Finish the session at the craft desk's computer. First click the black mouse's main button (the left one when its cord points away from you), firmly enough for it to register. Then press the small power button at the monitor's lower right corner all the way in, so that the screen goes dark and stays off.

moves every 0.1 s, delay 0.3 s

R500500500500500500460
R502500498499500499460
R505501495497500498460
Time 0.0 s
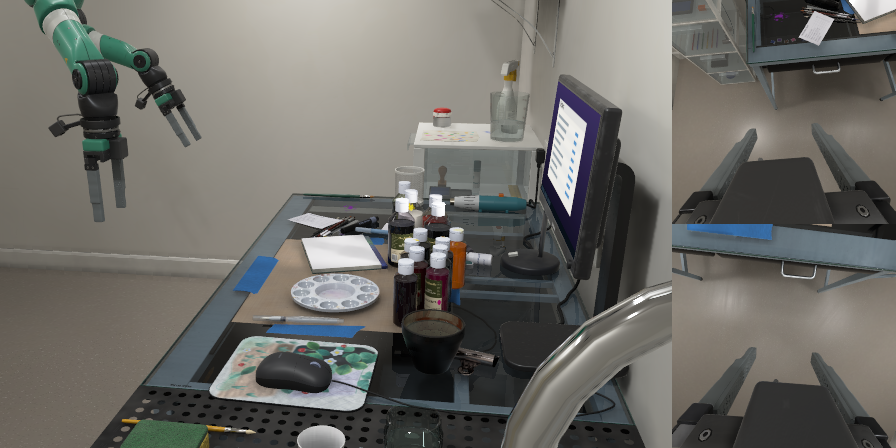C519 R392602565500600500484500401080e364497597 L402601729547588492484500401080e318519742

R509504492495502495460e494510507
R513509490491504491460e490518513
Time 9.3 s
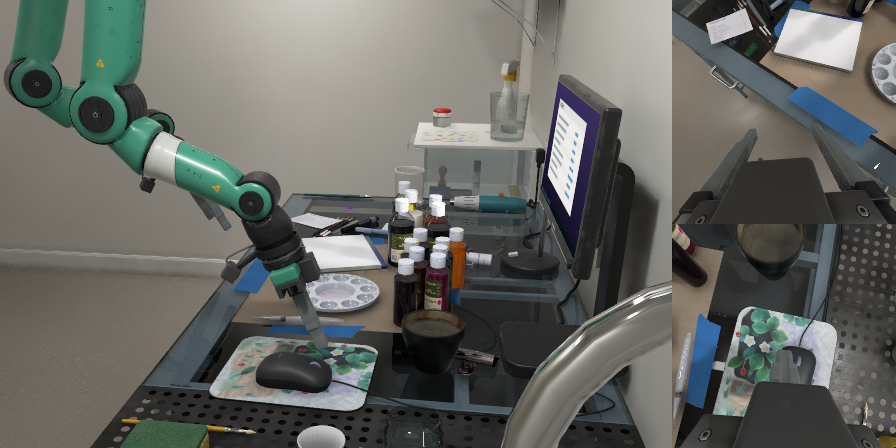C519 R493631486536593498492500400000e419541494 L436621609541588525552500414080e364539565

R500507500
R500506500
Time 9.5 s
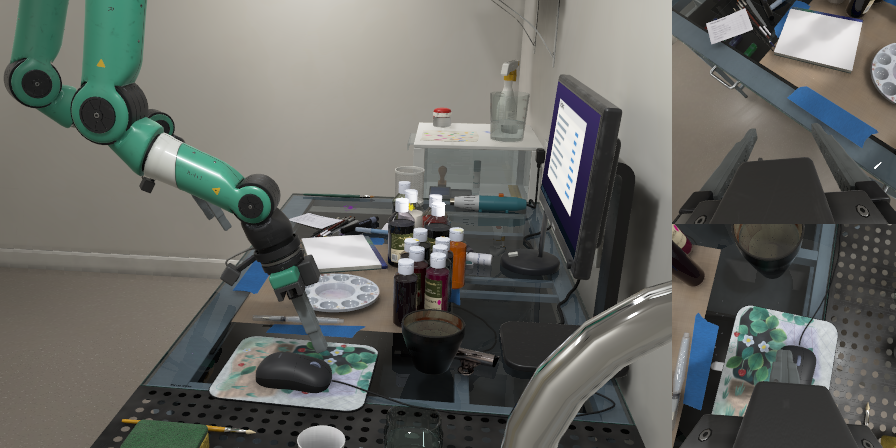C519 R493632486536593497491500400000e420541494 L436621609541588525552500414080e364539565

R500506500
R500506500
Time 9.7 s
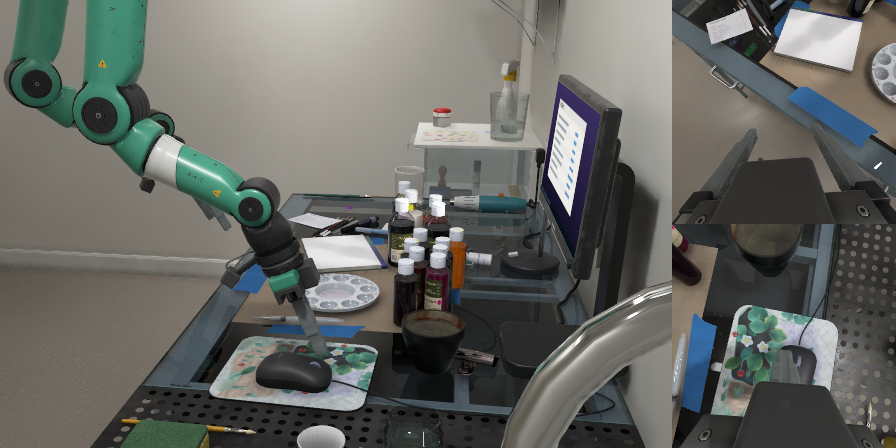C519 R493634486536593497490500400000e420541493 L436621609541588525552500414080e364539565

R500506500
R500500500
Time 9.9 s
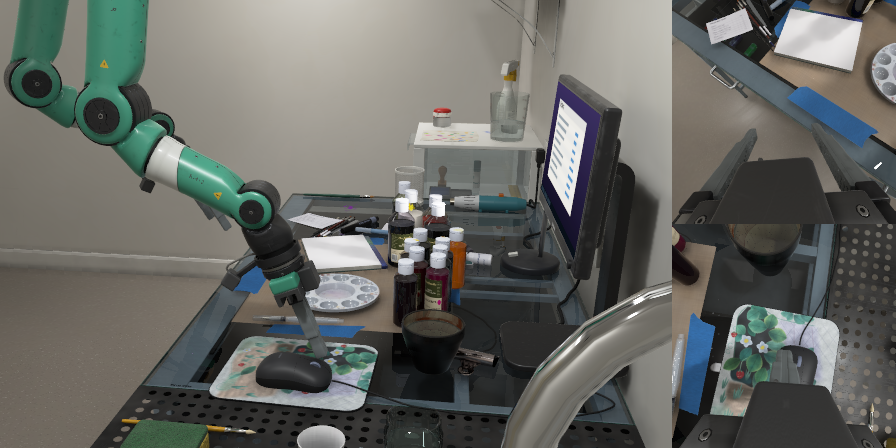C519 R493635486536593497490500400000e421542493 L436621609541588525552500414080e364539565

hold
hold
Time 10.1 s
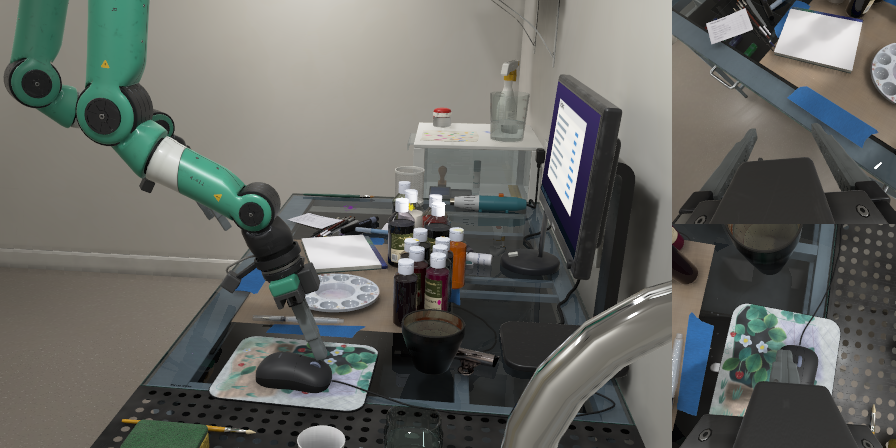C519 R493635486536593497490500400000e422542493 L436621609541588525552500414080e364539565

hold
hold
hold
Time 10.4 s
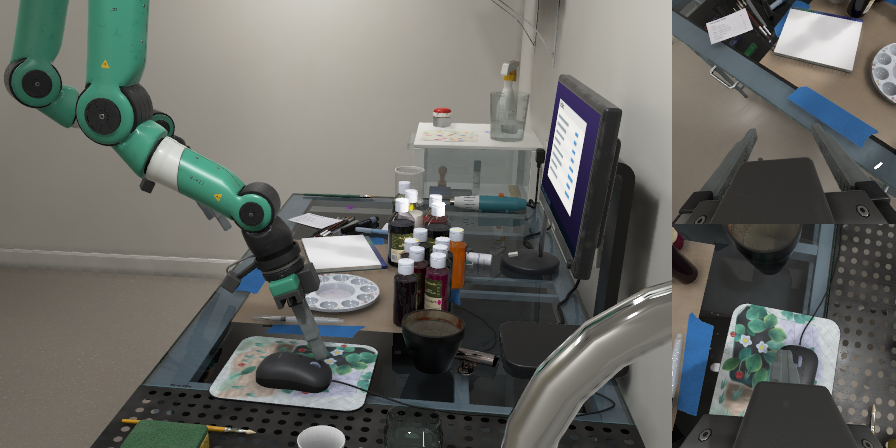C519 R493635486536593497490500400000e422542493 L436621609541588525552500414080e364539565

R500496500
R500491500
R500486500
R500484500
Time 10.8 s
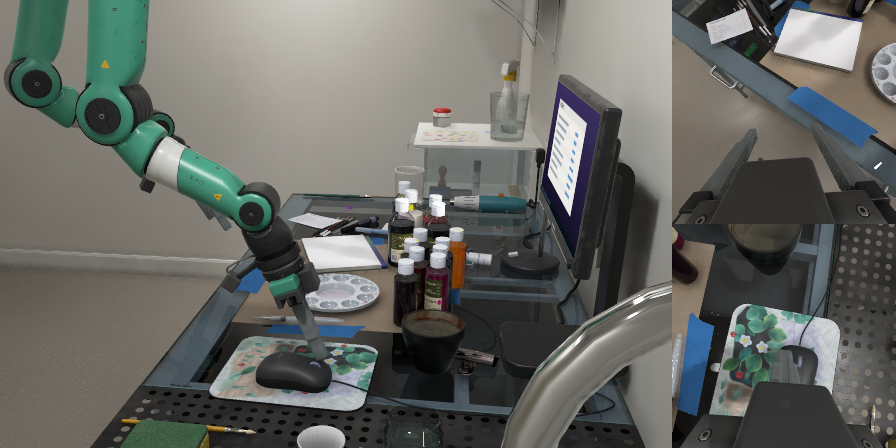C519 R493635486536593497490500400000e422542493 L436621609541588525552500414080e364539565

R500488500
R500493500
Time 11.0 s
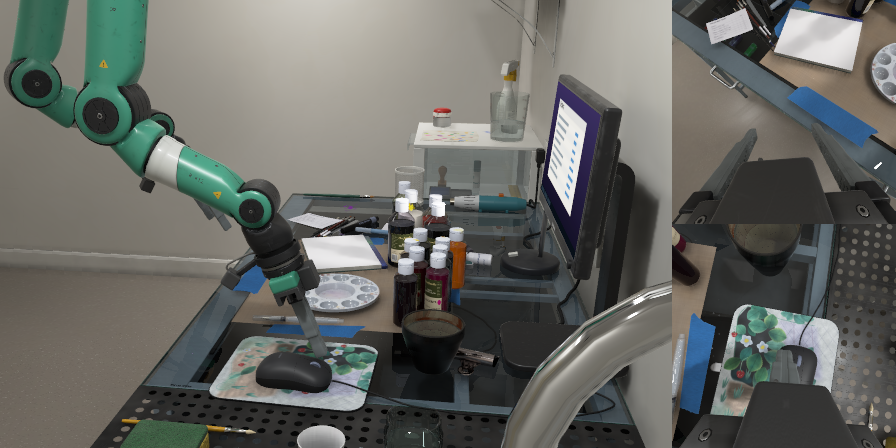C519 R493634486536593497490500400000e421542493 L436621609541588525552500414080e364539565

hold
hold
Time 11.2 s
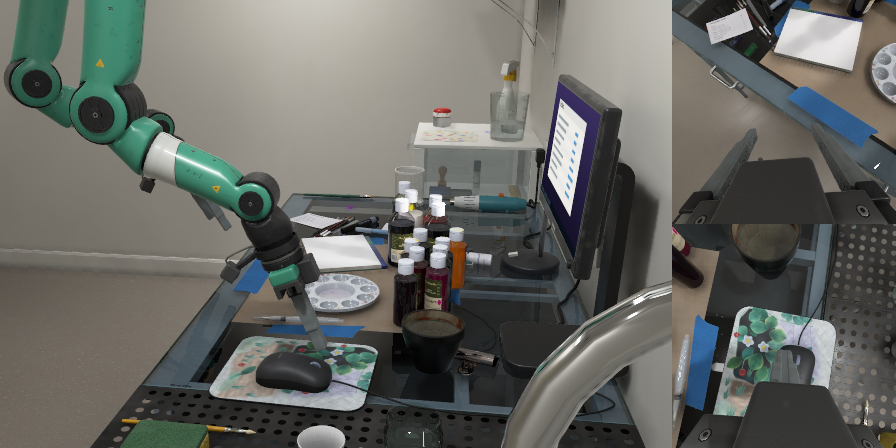C519 R493631486536593497490500400000e419541493 L436621609541588525552500414080e364539565

hold
R503494499500500498500
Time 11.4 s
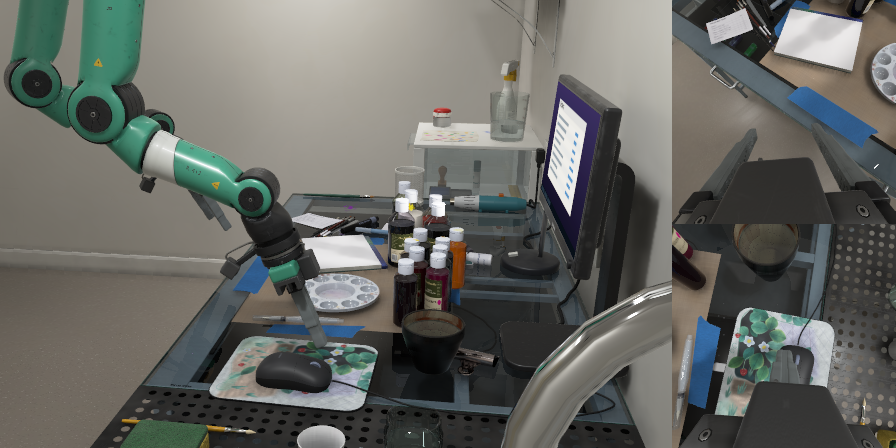C519 R493630486536593497490500400000e419541494 L436621609541588525552500414080e364539565

R507485498499501497500
R517472496499501493500
R527461495499501490500
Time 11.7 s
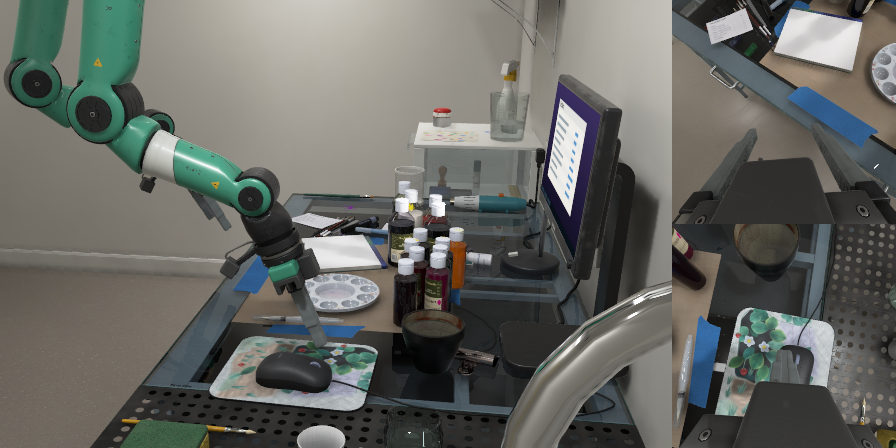C519 R493630486536593497490500400000e418541494 L436621609541588525552500414080e364539565

R538453492499502488500
R545450491498502487500
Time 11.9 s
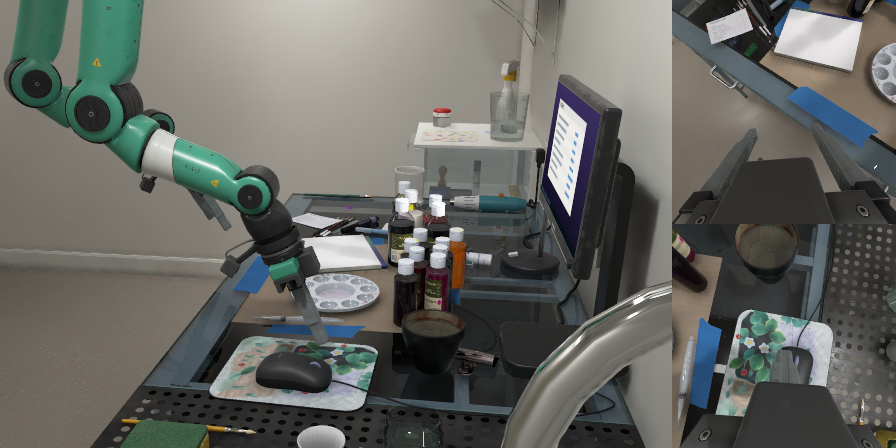C519 R494628486537593496490500401000e418541494 L436621609541588525552500414080e364539565

R551451489498502486500
R555454488498502485500
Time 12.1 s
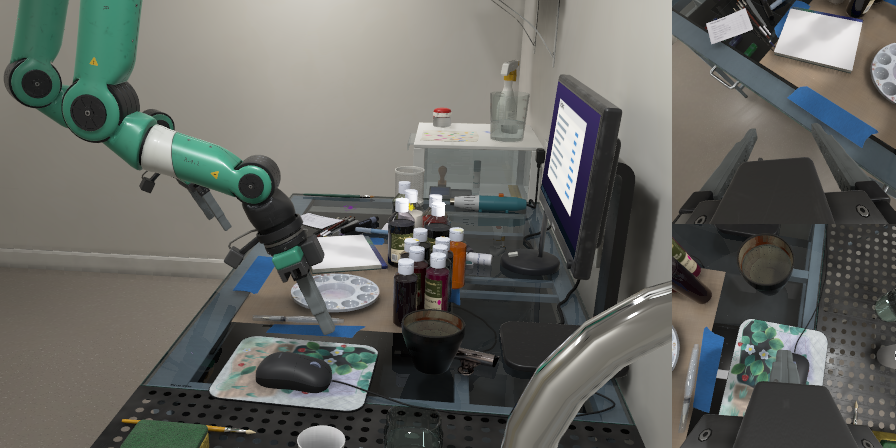C519 R497622485542591496489500401000e417541494 L436621609541588525552500414080e364539565

R557457487498502485500
R560460486498502486500
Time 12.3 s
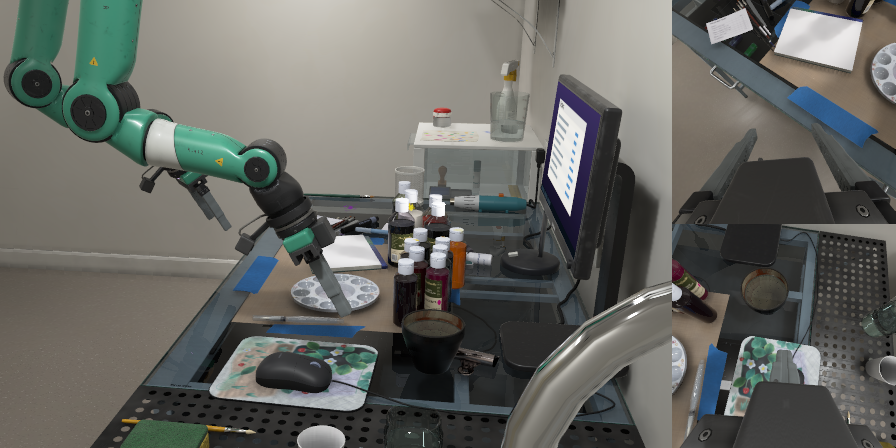C519 R504614483548588494488500401000e417541494 L436621609541588525552500414080e364539565

R561464485498502486500
R563468484498502486500
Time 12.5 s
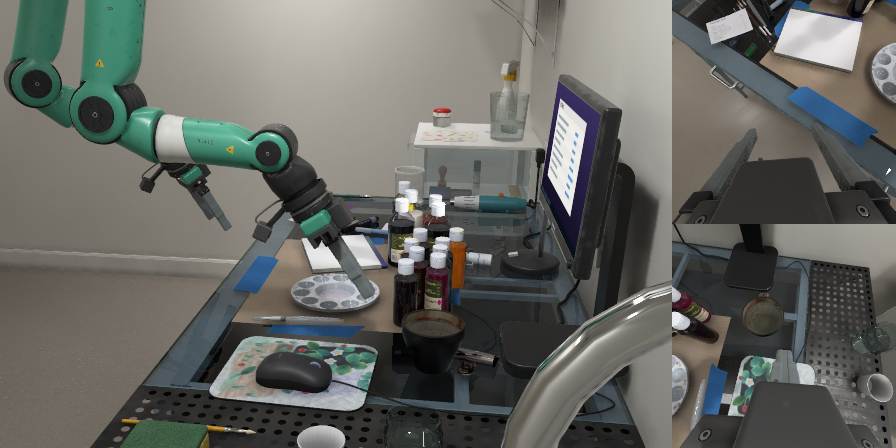C519 R513606482555583493487500401000e420541494 L436621609541588525552500414080e364539565

R564472484498502486500
R565476483498502486500
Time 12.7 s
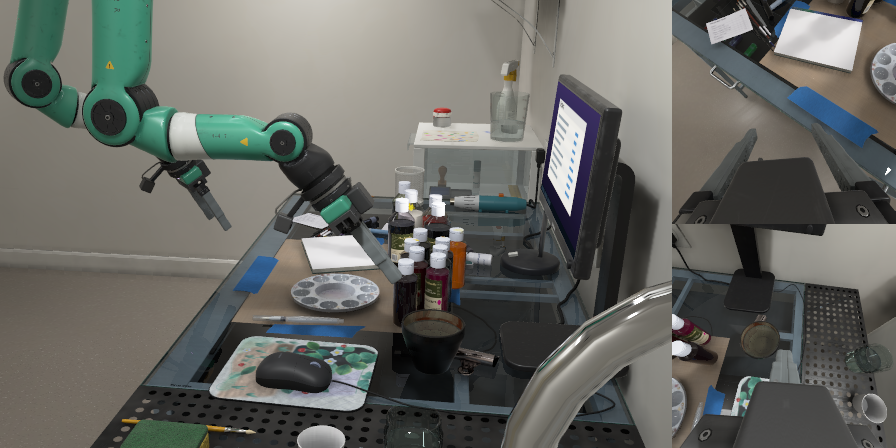C519 R523599479561578491486500401000e425542493 L436621609541588525552500414080e364539565

R565480482498502486500
R562484482498502487500
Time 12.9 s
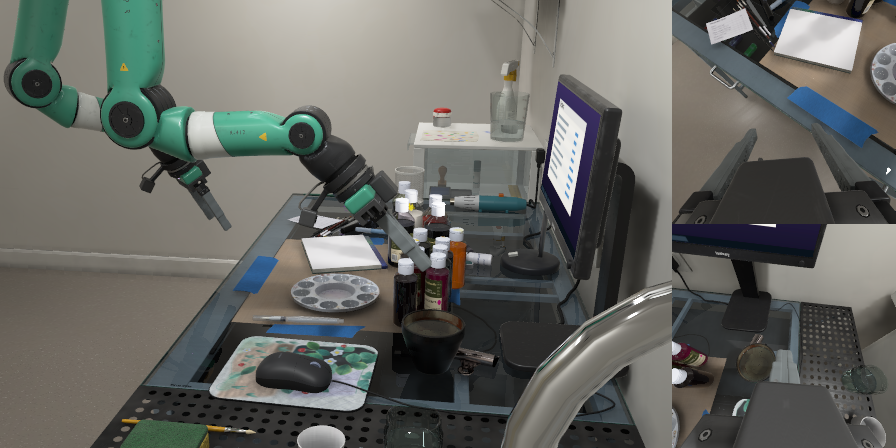C519 R533594476567573489485500401000e432543492 L436621609541588525552500414080e364539565

R555488483498502488500
R546492486498502490500
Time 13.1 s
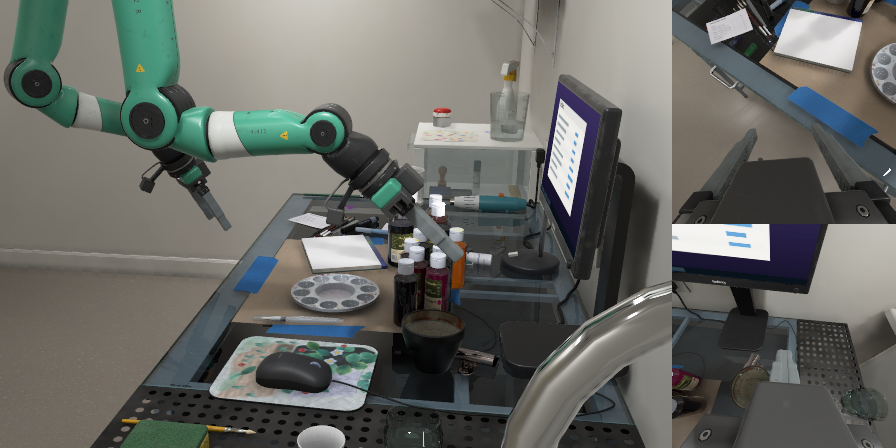C519 R544590474573568488484500401000e439543491 L436621609541588525552500414080e364539565

R533496490498501493500
R521499493499501496500
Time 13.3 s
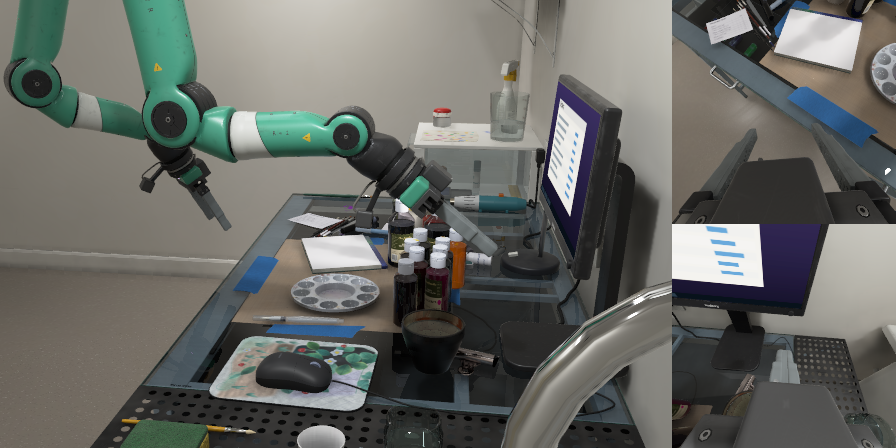C519 R555587470578562486482500402000e447542490 L436621609541588525552500414080e364539565

R511500496
R505500498500500499500
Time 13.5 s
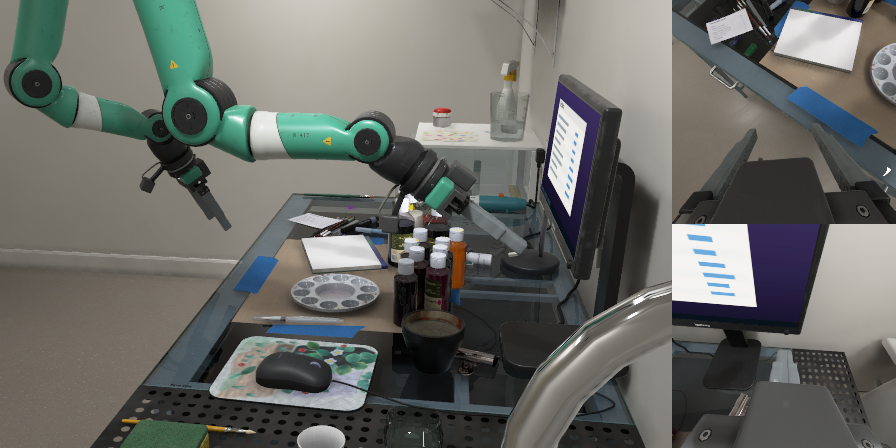C519 R563585468581556485481500402000e454541488 L436621609541588525552500414080e364539565

hold
hold
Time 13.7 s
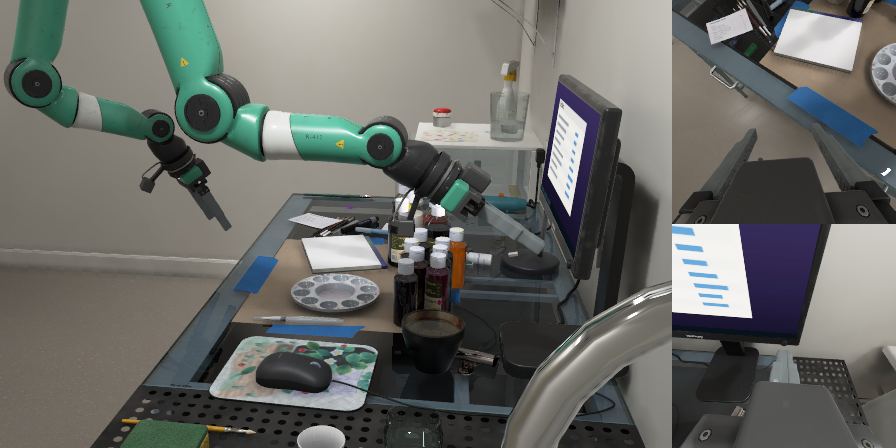C519 R568585466583554484481500402000e457540488 L436621609541588525552500414080e364539565

hold
hold
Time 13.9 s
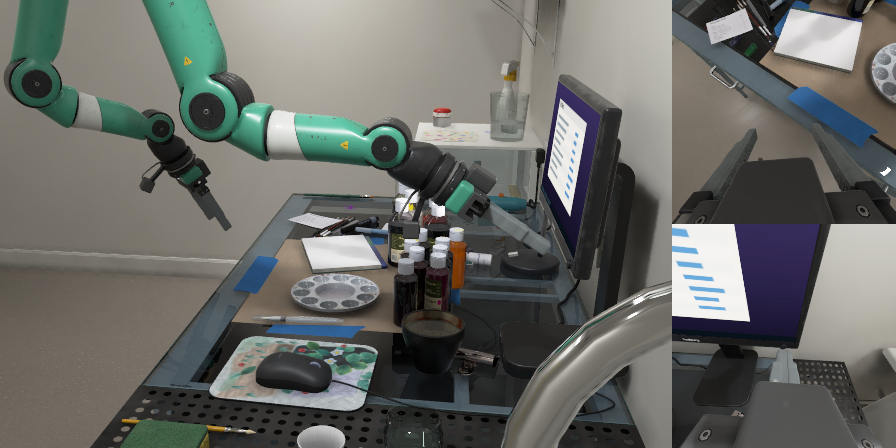C519 R569585466583553484481500402000e459539487 L436621609541588525552500414080e364539565

R501502500
R502504500
R503506500
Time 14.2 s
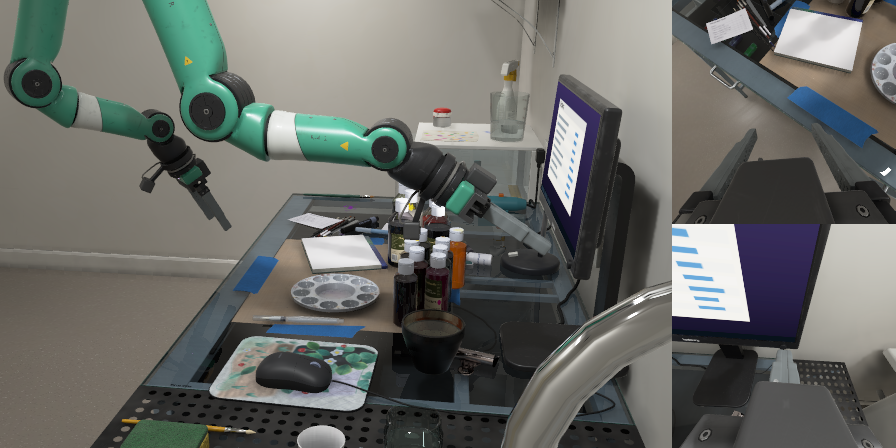C519 R569585466583553484481500402000e459539487 L436621609541588525552500414080e364539565

R503507500
R503507500
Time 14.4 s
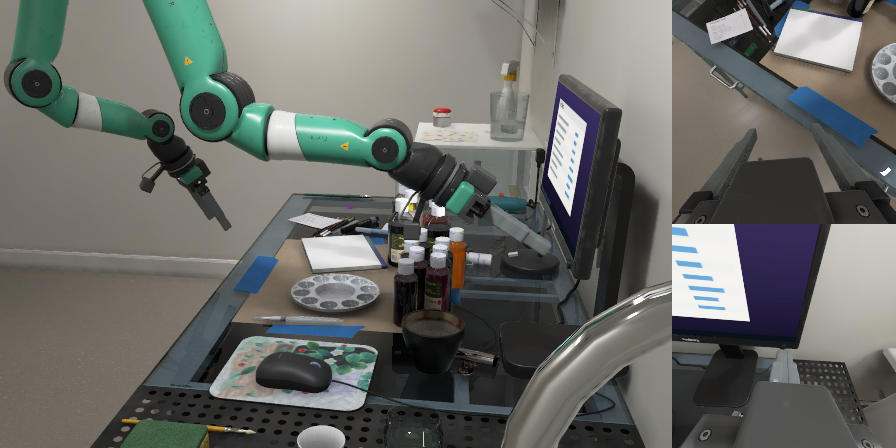C519 R569585466583553484481500402000e459539487 L436621609541588525552500414080e364539565

R503507500
R504506500
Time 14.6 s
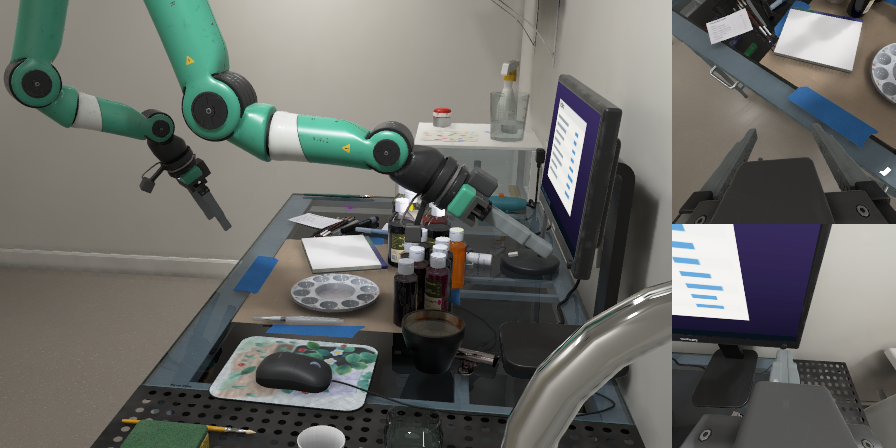C519 R569586466583553484481500402000e459539487 L436621609541588525552500414080e364539565

R504506500
R505505500
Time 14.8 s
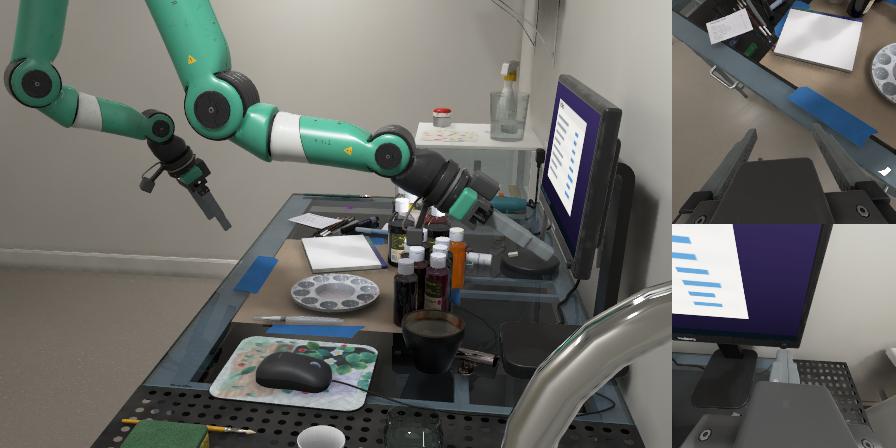C519 R570587466583553484481500402000e460539487 L436621609541588525552500414080e364539565

R504506500
R505506499
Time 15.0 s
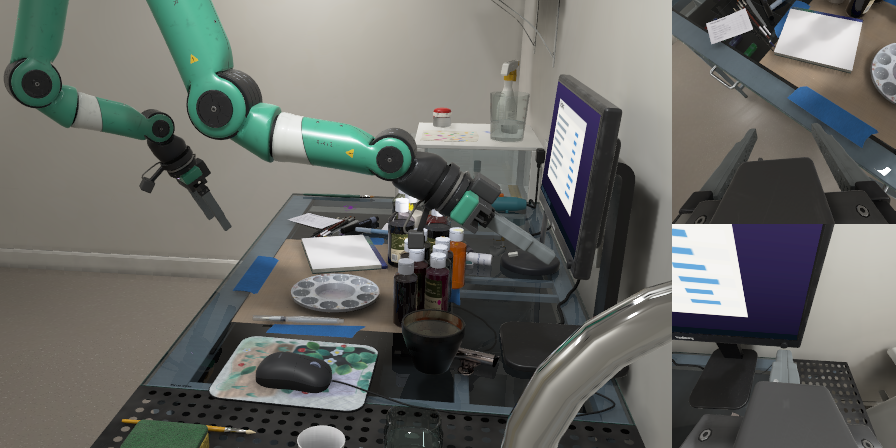C519 R571588466583553484481500402000e461539487 L436621609541588525552500414080e364539565

R505505499
R506504499
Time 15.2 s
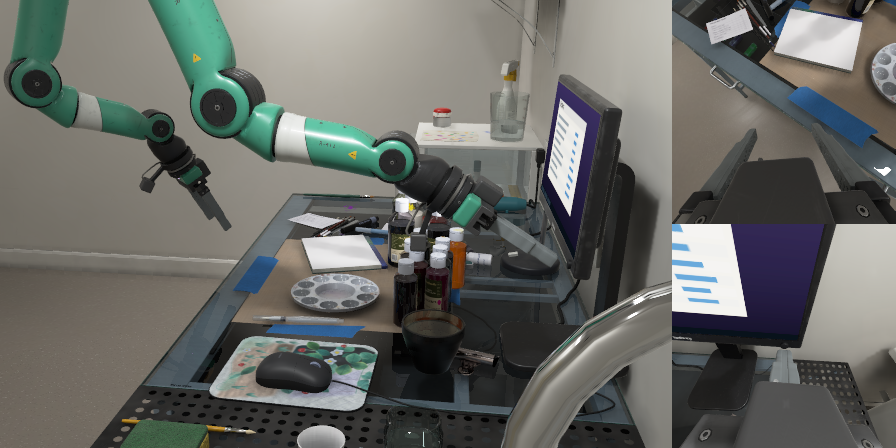C519 R571589466583553484481500402000e462538487 L436621609541588525552500414080e364539565

R505504499
R506504499
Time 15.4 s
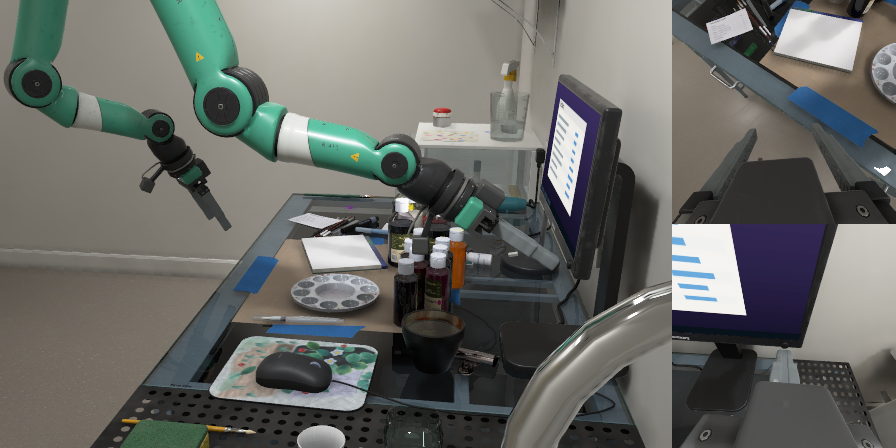C519 R572590466583553484481500402000e463538487 L436621609541588525552500414080e364539565

R506502499500500499500
R506502499
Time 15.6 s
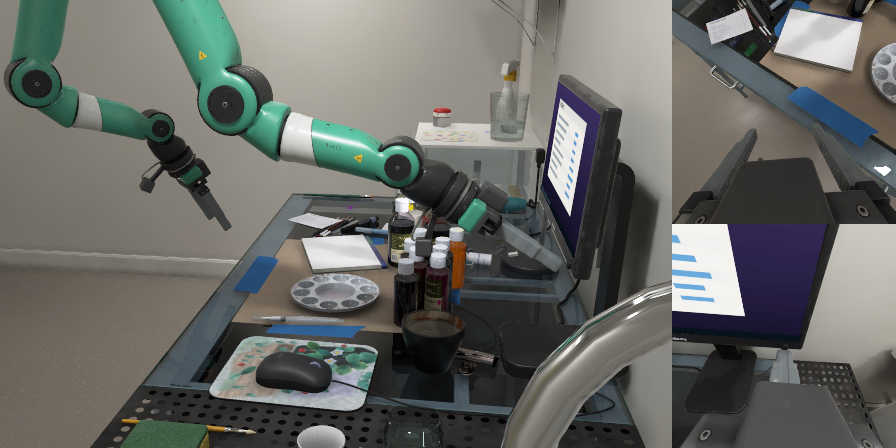C519 R573591465583553484481500402000e465537486 L436621609541588525552500414080e364539565

R504501500
R505500500
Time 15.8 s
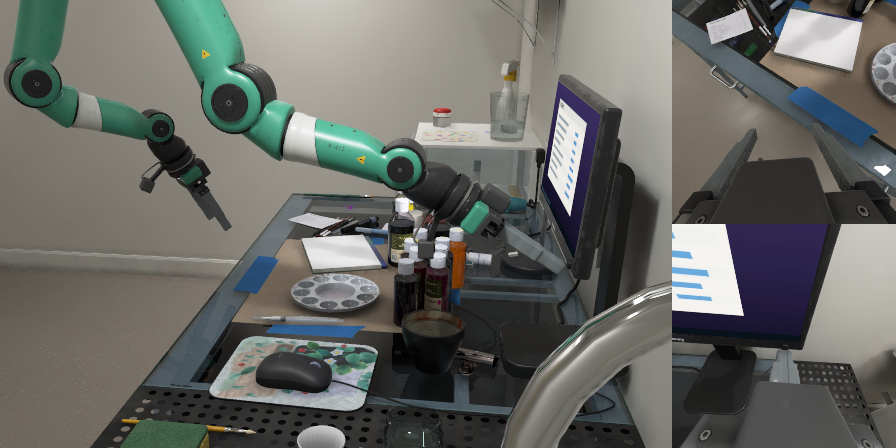C519 R574591465583553484481500402000e466537486 L436621609541588525552500414080e364539565

hold
R501499500
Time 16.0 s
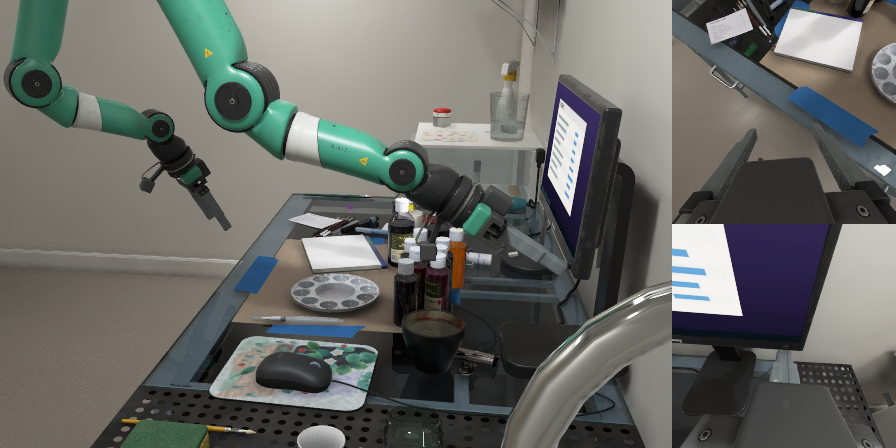C519 R575592465583553484481500402000e467536486 L436621609541588525552500414080e364539565

hold
hold
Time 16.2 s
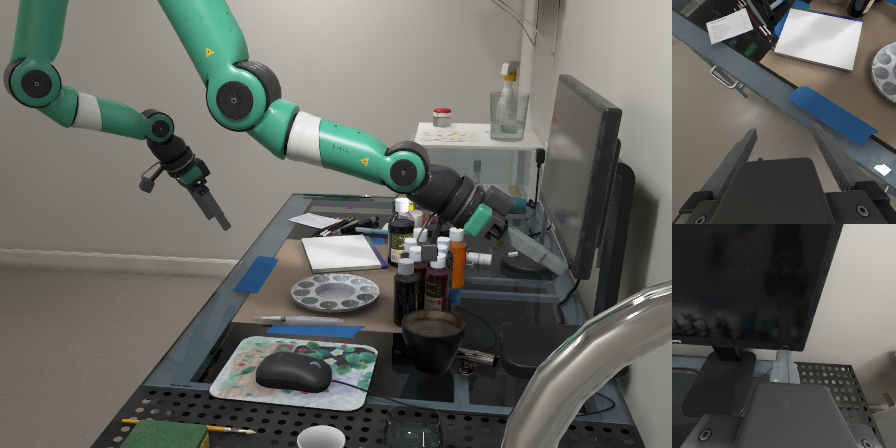C519 R575592465583553484481500402000e468536486 L436621609541588525552500414080e364539565

hold
hold
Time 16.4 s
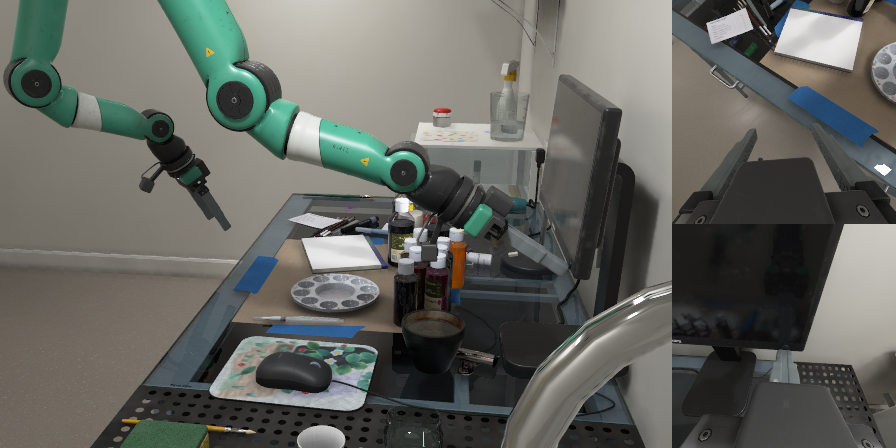C519 R575592465583553484481500402000e468536486 L436621609541588525552500414080e364539565

hold
R497499500
R492498501
R486498502
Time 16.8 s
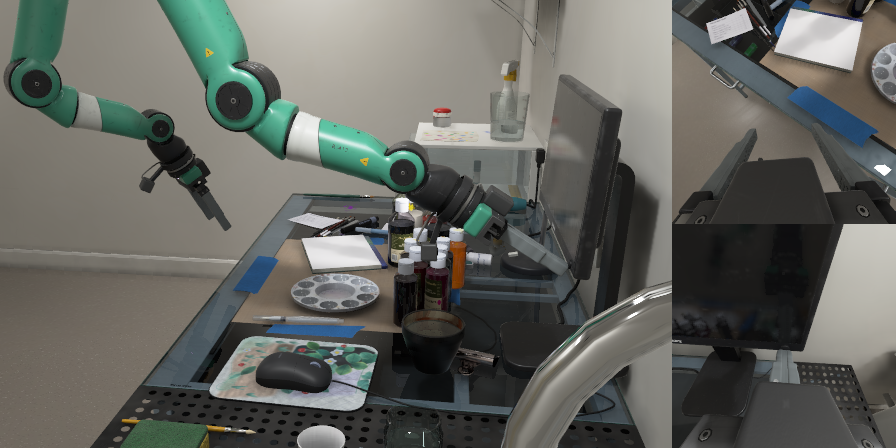C519 R575592465583553484481500402000e468536486 L436621609541588525552500414080e364539565

R483499503
R486500502
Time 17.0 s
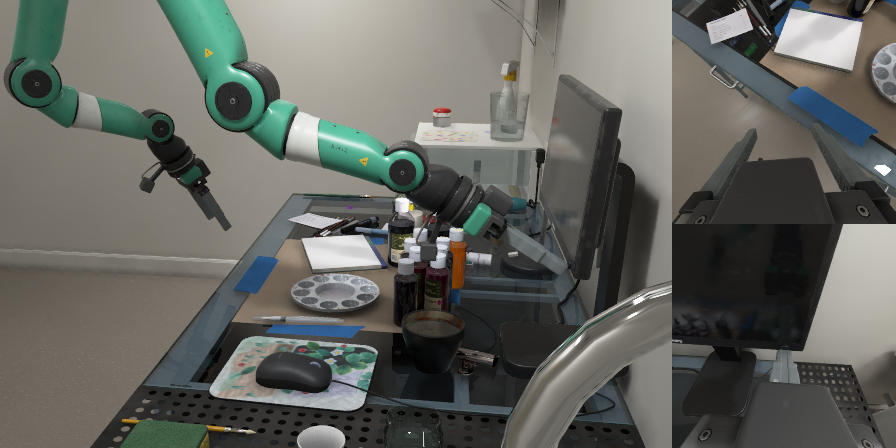C519 R574592465584553484481500402000e468536486 L436621609541588525552500414080e364539565

hold
hold
